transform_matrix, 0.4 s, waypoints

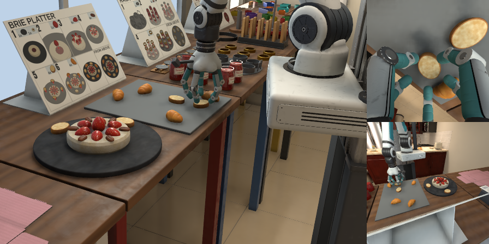R 354 -251 905, 0 0 -100, -36 -93 0, 58, tips 0 -37 146, 35 -12 146, 22 30 147, -22 30 146, -36 -12 146. Camera 211 1123 1413, 13 -91 -40, -99 -16 4
matrix: 0.935 -0.355 -0.004 0.354 -0.355 -0.935 0.003 -0.251 -0.005 -0.002 -1.000 0.905; gripper: 0.058; thumb: 0.000 -0.037 0.146; index: 0.035 -0.012 0.146; middle: 0.022 0.030 0.147; ring: -0.022 0.030 0.146; little: -0.036 -0.012 0.146

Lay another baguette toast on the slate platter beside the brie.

matrix: 0.935 -0.355 0.000 0.354 -0.355 -0.935 0.001 -0.251 0.000 -0.001 -1.000 0.883; index: 0.035 -0.011 0.146
